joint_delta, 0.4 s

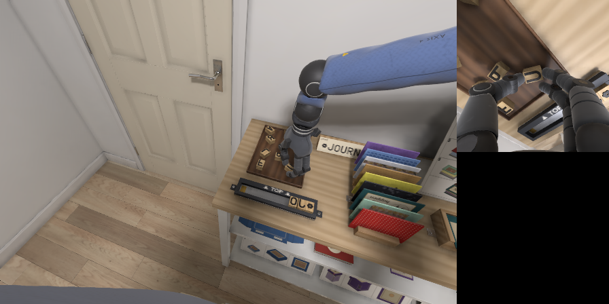R joints 107 13 -120 107 -61 8 -45, 682 43 38, 0 0 -100, -68 -73 0, 29, tips 0 -27 176, 15 26 179, -15 23 177. Torso joints 669. Base. Camera 130 31 664, 61 29 -73, 43 -90 0

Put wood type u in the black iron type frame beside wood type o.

R516514527530477510588484t500505499i500494498m500499499 B500500500
